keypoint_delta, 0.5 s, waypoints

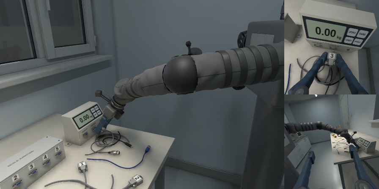R 215 199 1005, -44 10 -89, -89 3 45, 124. L -203 439 798, -54 81 24, 41 0 91, 30. Camera 1290, -1 33 94, 100 3 0

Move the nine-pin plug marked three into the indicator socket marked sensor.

R500500500 L494447466489501472513501528
